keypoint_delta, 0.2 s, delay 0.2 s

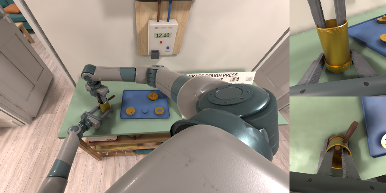R -273 692 485, 1 100 0, 92 0 -39, 22. L -271 753 488, 42 31 85, 90 0 -44, 71. Base. Head -44 52. Camera 1610, 0 79 61, 100 0 0

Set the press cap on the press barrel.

R500454500 L500500500491500504509500496 B500500500
